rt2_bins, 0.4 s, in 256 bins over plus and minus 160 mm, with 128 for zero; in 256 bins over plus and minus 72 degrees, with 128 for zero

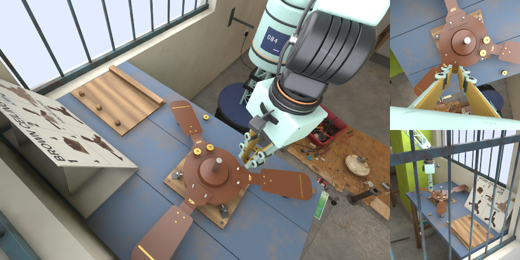R 876 211 126, -1 0 -100, -46 -89 0, 21. Camera 1219 199 610, -53 -27 -81, -59 80 12

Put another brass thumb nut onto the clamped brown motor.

0 140 123 116 128 128 144 255
